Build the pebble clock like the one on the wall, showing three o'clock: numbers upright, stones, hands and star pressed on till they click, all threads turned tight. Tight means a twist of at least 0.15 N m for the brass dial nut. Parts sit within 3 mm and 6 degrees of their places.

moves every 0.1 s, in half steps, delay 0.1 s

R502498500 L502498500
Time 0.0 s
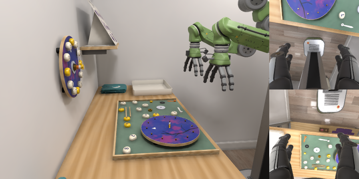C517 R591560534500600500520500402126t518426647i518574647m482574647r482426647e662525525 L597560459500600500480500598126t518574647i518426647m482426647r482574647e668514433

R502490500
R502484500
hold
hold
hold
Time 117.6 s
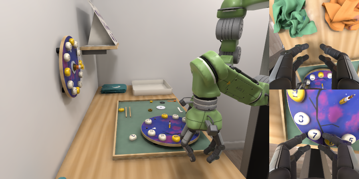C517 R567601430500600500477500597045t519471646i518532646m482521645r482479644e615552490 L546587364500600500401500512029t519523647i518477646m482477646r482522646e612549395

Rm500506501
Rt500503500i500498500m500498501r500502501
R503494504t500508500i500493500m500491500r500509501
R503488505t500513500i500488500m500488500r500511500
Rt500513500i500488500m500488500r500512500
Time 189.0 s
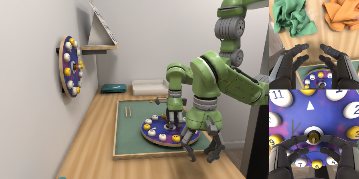C517 R543605442500600500491500600030t519477630i518523630m482523630r482478630e605554487 L546587364500600500401500512029t519523647i518477646m482477646r482522646e612549395

R498498511500436500500
hold
Re503474504
Re505474503
hold
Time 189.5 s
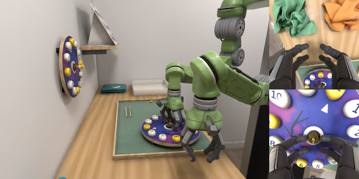C517 R543605444500600500454500589030t519477630i518523630m482523630r482478630e605550488 L546587364500600500401500512029t519523647i518477646m482477646r482522646e612549395

hold
R502500502498508500500t500504500i500497500m500497500r500502500
R504500499500514500500t500507500i500495500m500495500r500505500
R504498499500516500500
R502498500500516500500t500499500i500495500m500495500r500505500
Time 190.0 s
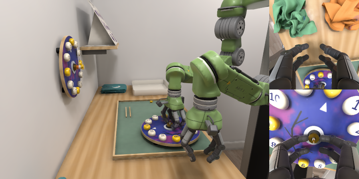C517 R543606443500600500460500592024t519481631i518520631m482519630r482480630e605549488 L546587364500600500401500512029t519523647i518477646m482477646r482522646e612549395

R502500502500516500500i500501500m500495500r500505500
R502500500500524500500t500501498i500497498m500498499r500502499
R503500493500558500500t500505497i500494497m500496497r500504497
R502498487500592500500t500504498i500495498m500498498r500502498
R499498484500606502500e492508491
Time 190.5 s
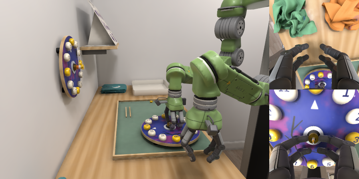C517 R543606442501600500507500600021t519480630i518518630m482513628r482487628e605552487 L546587364500600500401500512029t519523647i518477646m482477646r482522646e612549395

R495498487500608502500i500495498m500499500r500501500
R493498487498608500500t500504498i500494497m500498499r500502499
R492498489498608500500i500493497m500497499r500503499
R488498492500608500500t500505498i500492496m500497498r500503498
R487498495500608500500
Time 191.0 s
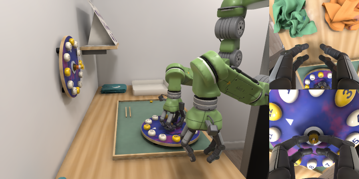C517 R541606438500600500584500555021t519481630i518518630m482511628r482489627e602554485 L546587364500600500401500512029t519523647i518477646m482477646r482522646e612549395

R485498497500608500500t500508498i500489496m500496499r500504499
R484498501500608500500
R485498505500608500500
R486500509500608500500
R488500511500608500500
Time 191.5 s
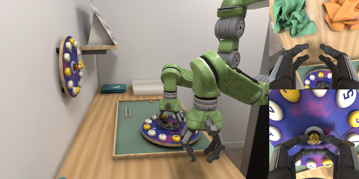C517 R537606438501600500585499447020t519483631i518518631m482507626r482493626e598558483 L546587364500600500401500512029t519523647i518477646m482477646r482522646e612549395

R490500512500608502500
R493500516500608500500
R495500517500608500500
R498500519500608500500
R502500518500608500500
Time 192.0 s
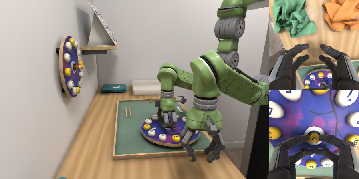C517 R535606442500600500498500400020t519483631i518518631m482507626r482493626e597563483 L546587363500600500401500512029t519523647i518477646m482477646r482522646e612549395

R504500518500608500500
R508500517500608500500
R511500516500608500500
R513500514500608500500
R515500511500608500500
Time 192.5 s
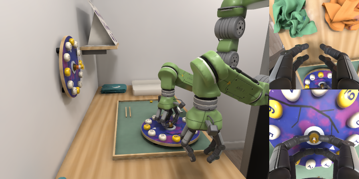C517 R536606445500600500419500442020t519482631i518518631m482507626r482493626e598566485 L546587363500600500401500512029t519523647i518477646m482477646r482522646e612549395

R514500509500600500500
R509500506500562500500
R505500503500522500500
hold
R501500504
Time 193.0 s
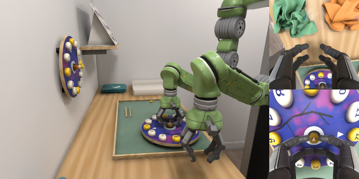C517 R539606446500600500400500497020t519482631i518518631m482507626r482493626e600569486 L546587363500600500401500512029t519523647i518477646m482477646r482522646e612549395

Rt500505497i500491496
R499500504500494500500t500502499i500497499
R499500504500490500500t500499500i500501500m500501500r500499500
R499500504500484500500t500499500m500502500r500498500
R497500505500474500500t500499500i500502500m500503500r500497500
R492500502500440500500t500498500i500503500m500503500r500497500
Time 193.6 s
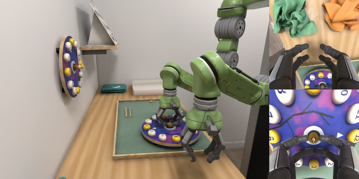C517 R538606446500600500401500487023t519480631i518519631m482508626r482491626e599569486 L546587364500600500401500512029t519523647i518477646m482477646r482522646e612549395

R489498496500404500500t500495500i500506500m500508501r500492501
R488498490500388500500t500494500m500511503r500489503
R489498488500388500500t499498499i500502499m500510503r500490503
R493498487500388500500t499501500i500499500m500507503r500493503
R495498487500386500500t500503500
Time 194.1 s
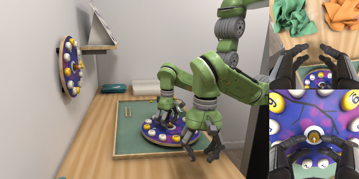C517 R535606445500600500441500419034t519474631i518524631m482519629r482481629e597566484 L546587364500600500401500512029t519523647i518477646m482477646r482522646e612549395

R499498486500386502500t500502500i500499500m500502501r500498501
R503498483498386500500
R507500484498388500500
R510500488500388500500
R512498489500388500500
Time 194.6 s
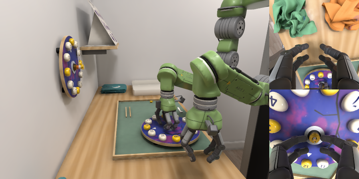C517 R535606440500600500544500410030t518477631i518523631m482522630r482478630e596562483 L546587364500600500401500512029t519523647i518477646m482477646r482522646e612549395

R514498491500388500500
R519500494500386500500
R518498498500386500500
R519498502498386500500
R520498506498388500500
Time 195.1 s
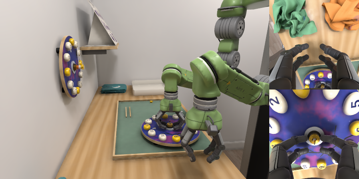C517 R538606438500600501600500496030t518477631i518523631m482522630r482478630e599558483 L546587364500600500401500512029t519523647i518477646m482477646r482522646e612549395

R518500509500388500500
R515498511500386500500
R513498516500386500500
R509500516500388500500
R506500517500388500500
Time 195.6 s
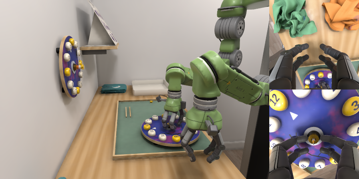C517 R543606440500600500551500586030t518477631i518523631m482522630r482478630e603555486 L546587364500600500401500512029t519523647i518477646m482477646r482522646e612549395

R502498520500388500500
R500498518500386500500
R497500517500394500500
R498500511500436500500
R499498504500478500500
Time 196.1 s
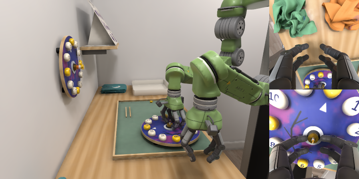C517 R543606445500600500445500584030t518477631i518523631m482522630r482478630e605551489 L546587364500600500401500512029t519523647i518477646m482477646r482522646e612549395

hold
hold
R502498500500508500500t500503500i500497500m500497500r500502500
R504498499500516500500t500505500i500495500m500495500r500505500
R504500499498518500500t500500499i500495500
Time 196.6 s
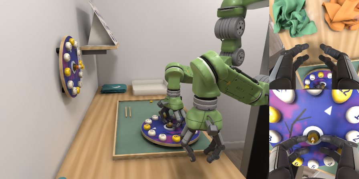C517 R542606445501600500445500583027t518478631i518522631m482521630r482478630e605551488 L546587364500600500401500512029t519523647i518477646m482477646r482522646e612549395

R502500500498516502500t500499499i500495500m500495500r500505500
R502500500500516500500i500499500m500495500r500505500
R504500497500526500500t500503499i500498499m500498499r500502499
R505498493500560500500t500506498i500495497m500496497r500504497
R505498487500592500500t500504499m500498498r500502498
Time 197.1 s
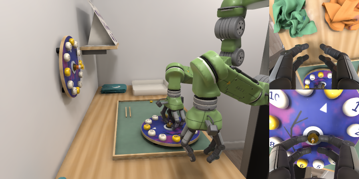C517 R543606444500600500460500592024t518478630i518518631m482515630r482485630e605552488 L546587364500600500401500512029t519523647i518477646m482477646r482522646e612549395

R501498485500608500500t500504499m500498499r500502499
R499500486500612500500t500503499i500495498m500498499r500502499
R495500487500612500500t500504498i500494497m500497499r500503499
R491500487500610500500i500493497
R488500490500612500500t500504498i500492497m500497499r500502499
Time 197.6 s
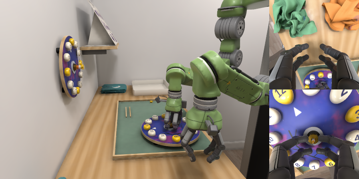C517 R542606440500600500554500584021t518480630i518517630m482512628r482488628e603556486 L546587364500600500401500512029t519523647i518477646m482477646r482522646e612549395

R486498493500612500500
R485498495500612502500i500492496m500499499
R484498499500612502500
R482498504498610500500
R483498508498610500500
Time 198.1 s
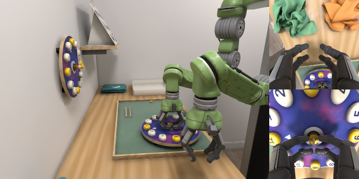C517 R539606438500600500600500494020t518481630i518517630m482509627r482490627e599560483 L546587364500600500401500512029t519523647i518477646m482477646r482522646e612549395

R484498511500612500500
R484498513500612500500
R487500517500610500500i500491496
R492498520500610500500
R494498522500612500500
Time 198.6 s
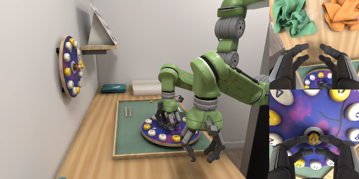C517 R535606440500600500544500410020t518481629i518518630m482509626r482490627e596563483 L546587363500600500401500512029t519523647i518477646m482477646r482522646e612549395

R499500523500612500500t500503499
R502500522500610500500
R506500521502612500500
R510498518502612500500
R512500518500612500500
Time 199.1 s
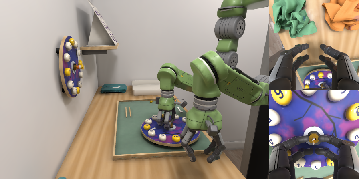C517 R535606444500600500443500418020t518481630i518517630m482509626r482490627e597567484 L546587363500600500401500512029t519523647i518477646m482477646r482522646e612549395

R515500513500612500500
R517500511500604500500
R512500508500564500500
R505500505500522500500
hold
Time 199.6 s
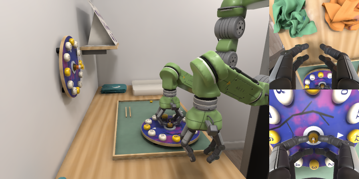C517 R538606446500600500400500497020t518480630i518517630m482509626r482490627e599571486 L546587363500600500401500512029t519523647i518477646m482477646r482522646e612549395

Rt500508498i500488496m500496500r500505500
Rt500506499i500491497m500497500r500503500
R501500506500494500500t500502499i500497499m500499500r500501500
R501500506500490500500t500499499i500501499m500503500r500497500
R501500504500484500500t500498499i500501499m500504500r500496500
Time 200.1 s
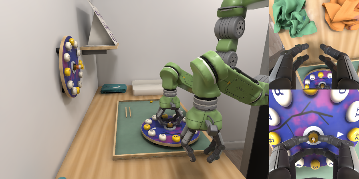C517 R538606446500600500400500496020t518481631i518517630m482507627r482492627e599571486 L546587363500600500401500512029t519523647i518477646m482477646r482522646e612549395

R498500502500474500500t500498499i500502499m500504500r500496500
R494498499500440500500t500497500i500502500m500504500r500496500
R489498496500404500500t500496500i500505500m500508501r500492501
R486498493500388500500t500498500i500505500m500509502r500491502
R488498490498386500500i500505501m500508503r500492503
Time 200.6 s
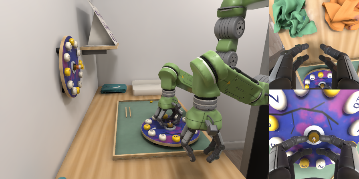C517 R537606446500600500413501451028t518477630i518521630m482513627r482486627e598569485 L546587364500600500401500512029t519523647i518477646m482477646r482522646e612549395

R493498487498386500500t500501501i500501501m500506503
R497500486500386500500i500499501r500497502
R499500486500386502500i500498500
R503498485500384500500
R507498484500386500500
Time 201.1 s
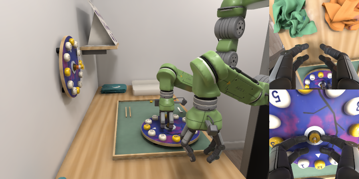C517 R534606442500600500514500401031t518476631i518523631m482522630r482478631e596564483 L546587364500600500401500512029t519523647i518477646m482477646r482522646e612549395

R509498486498386500500m500501500
R514498489498388500500
R516498491500386500500
R517500494500386500500
R518498498500386500500
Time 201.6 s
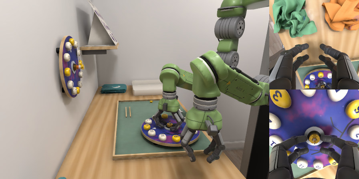C517 R537606438500600500590500456030t518477631i518523631m482523630r482478631e597562482 L546587364500600500401500512029t519523647i518477646m482477646r482522646e612549395

R519498504500386500500
R520500506500386500500
R516500509500386500500
R515498511498386500500
R513498516498386500500
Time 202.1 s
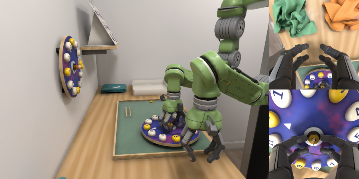C517 R541606439500600500580500560030t518477631i518523631m482523630r482477631e601559484 L546587364500600500401500512029t519523647i518477646m482477646r482522646e612549395

R510498518500386500500
R506500519500386500500
R502500518500386500500
R498500519500386500500
R495498517500392500500
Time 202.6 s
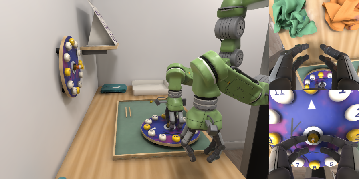C517 R543606443500600500485500599030t518477631i518523631m482523630r482477631e605555488 L546587364500600500401500512029t519523647i518477646m482477646r482522646e612549395

R498498511500434500500
R499498504500478502500
hold
R502500502500500500500
R502500502
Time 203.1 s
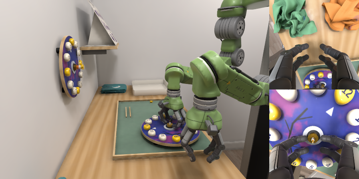C517 R542606445500600500438500578030t518477631i518523631m482523630r482477631e605553489 L546587364500600500401500512029t519523647i518477646m482477646r482522646e612549395

R502498502500502500500t500503500i500497500m500497500r500503500
R502498500500508500500t500506500i500495500m500495500r500505500
R504498499500514500500i500495500r500505500
R502498500500516500500t500499499i500495500m500495500r500505500
R502500500500516500500t500498499i500499500m500495500r500505500
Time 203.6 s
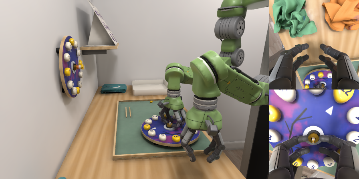C517 R543606445500600500442500581023t518480632i518519631m482519630r482481631e605553489 L546587364500600500401500512029t519523647i518477646m482477646r482522646e612549395

R502500500500518500500t500501499i500498499m500499500r500501499
R504500499500526500500t500505498i500495497m500497498r500504497
R505500493498560500500t500506498i500494497m500496497r500504497
R503498487498594500500t500504498i500497498m500499498r500502499
R501498485500610500500i500496499m500499500
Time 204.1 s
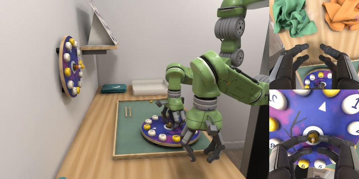C517 R543606443500600500478500598023t518479631i518518630m482514628r482488628e605555488 L546587364500600500401500512029t519523647i518477646m482477646r482522646e612549395

R499500484500614500500t500504498i500495498m500499500r500501500
R497500484500614500500t500504498i500494497m500498499r500502499
R493498487500614500500t500504499i500493497m500497499r500503499
R490498490500614500500t500505498i500492496m500497498r500503498
R486498493500614500500
